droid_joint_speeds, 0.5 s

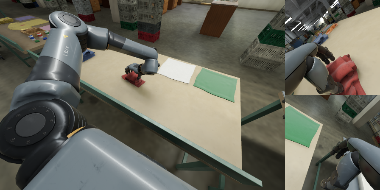R joints 108 108 -102 111 -98 62 -133, 529 -365 1000, 0 0 -100, 94 -33 0, 70, tips 17 4 123, 27 90 125, 6 90 124, -16 90 121. L joints 95 64 -108 95 -122 94 -52, 572 345 851, 9 31 -95, -24 -92 -32, 65, tips 17 -6 124, 27 -87 124, 6 -88 125, -16 -87 121. Torso joints 561. Base. Head 28 52. Camera 117 35 1309, 54 29 -79, 47 -88 0

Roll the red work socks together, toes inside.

[0.00, 0.00, 0.00, 0.00, 0.00, 0.00, 0.00, 0.27, 0.000, 0.000, 0.000, 0.000, 0.000, 0.000, 0.000, 0.000, 0.000, 0.000, 0.000, 0.000, -0.01, 0.08, 0.08, 0.01, 0.16, -0.08, -0.08, 0.32, 0.000, 0.000, 0.000, 0.000, 0.000, 0.000, 0.000, 0.000, 0.000, 0.000, 0.000, 0.000, 0.000, 0.000, 0.000, 0.000, 0.00, 0.00]
